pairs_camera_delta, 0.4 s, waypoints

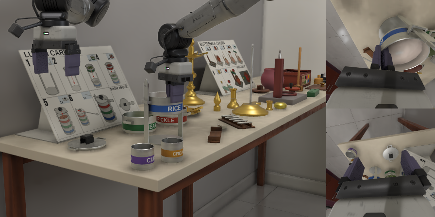R -258 -95 1036, 0 98 18, -85 -10 52, 94. L 33 -30 1220, 0 98 19, -60 -15 78, 6. Base. Camera 331, 0 -98 -18

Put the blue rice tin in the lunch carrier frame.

R: position x=+0 y=+0 z=+0 | L: position x=+0 y=+64 z=+12 rotation rx=+0.2 ry=+0.0 rz=+0.3 grip=-1 | base forward=+0 left=+0 turn_left=+0.0
